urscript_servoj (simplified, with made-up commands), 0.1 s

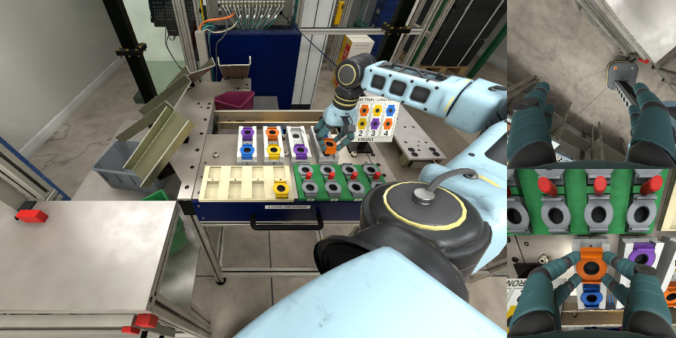R joints 71 106 -77 100 95 -84 -54, 324 -564 67, 0 1 -100, 67 74 1, 27, tips 19 -21 131, 19 22 130, -19 21 131, -19 -22 131. L joints 7 145 2 69 -39 115 -102, 328 463 448, 0 0 -100, 0 -100 0, 112, tips 19 66 131, 19 -66 131, -19 -66 131, -19 66 131. Torso joints 707. Base. Head -42 48. Camera 110 -54 505, 50 -45 -75, -67 -74 0
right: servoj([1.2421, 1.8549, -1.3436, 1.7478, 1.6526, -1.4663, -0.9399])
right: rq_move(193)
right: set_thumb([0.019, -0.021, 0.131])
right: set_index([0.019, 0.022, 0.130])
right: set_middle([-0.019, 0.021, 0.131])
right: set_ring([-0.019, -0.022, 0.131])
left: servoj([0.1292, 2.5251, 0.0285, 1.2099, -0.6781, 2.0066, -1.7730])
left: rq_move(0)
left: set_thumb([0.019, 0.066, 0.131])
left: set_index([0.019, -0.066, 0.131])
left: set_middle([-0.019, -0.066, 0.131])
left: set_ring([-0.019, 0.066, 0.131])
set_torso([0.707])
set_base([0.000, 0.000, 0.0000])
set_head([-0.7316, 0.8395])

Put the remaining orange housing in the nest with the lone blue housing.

right: servoj([1.2395, 1.8559, -1.3466, 1.7469, 1.6482, -1.4599, -0.9414])
right: rq_move(227)
right: set_thumb([0.019, -0.013, 0.128])
right: set_index([0.019, 0.010, 0.126])
right: set_middle([-0.019, 0.009, 0.126])
right: set_ring([-0.019, -0.009, 0.127])
set_head([-0.7303, 0.8383])
